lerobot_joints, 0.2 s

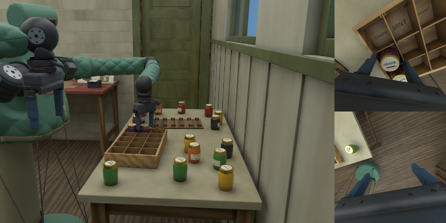R joints 44 106 -30 120 -73 97 -159, 484 -625 314, 0 0 -100, 0 -100 0, 110. L joints 90 37 -95 124 -93 86 48, 596 41 84, 0 0 -100, -63 -78 0, 70. Torso joints 606. Base. Camera 893 -1303 526, -13 96 -26, 99 14 0
{"right_j1.pos": 44.2, "right_j2.pos": 105.7, "right_j3.pos": -29.7, "right_j4.pos": 119.7, "right_j5.pos": -72.6, "right_j6.pos": 97.4, "right_j7.pos": -158.7, "right_grip.pos": 100, "left_j1.pos": 90.4, "left_j2.pos": 37.1, "left_j3.pos": -95.2, "left_j4.pos": 123.7, "left_j5.pos": -92.8, "left_j6.pos": 85.6, "left_j7.pos": 47.6, "left_grip.pos": 64, "t1.pos": 605.6, "forward.pos": 0.0, "left.pos": 0.0, "turn_left.pos": 0.0}

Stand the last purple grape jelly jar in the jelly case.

{"right_j1.pos": 44.2, "right_j2.pos": 105.7, "right_j3.pos": -29.7, "right_j4.pos": 119.7, "right_j5.pos": -72.6, "right_j6.pos": 97.4, "right_j7.pos": -158.7, "right_grip.pos": 100, "left_j1.pos": 90.6, "left_j2.pos": 37.1, "left_j3.pos": -95.0, "left_j4.pos": 123.8, "left_j5.pos": -92.5, "left_j6.pos": 85.8, "left_j7.pos": 47.6, "left_grip.pos": 64, "t1.pos": 605.8, "forward.pos": 0.0, "left.pos": 0.0, "turn_left.pos": 0.0}
